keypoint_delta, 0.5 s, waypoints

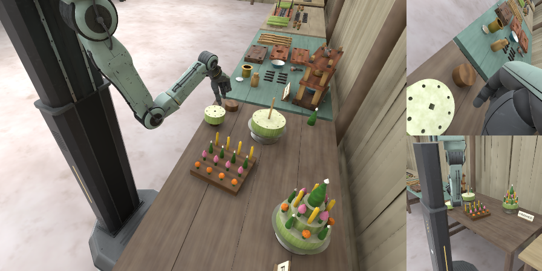R 115 665 1046, 25 94 -21, 35 11 93, 39, tips 20 16 148, 20 96 150, 8 53 90, -13 48 79. Base. Camera 847, 2 66 75, 100 -2 0

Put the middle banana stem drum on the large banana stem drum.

R503534497412519566449507544t500500500i500500500m500500499r500500500
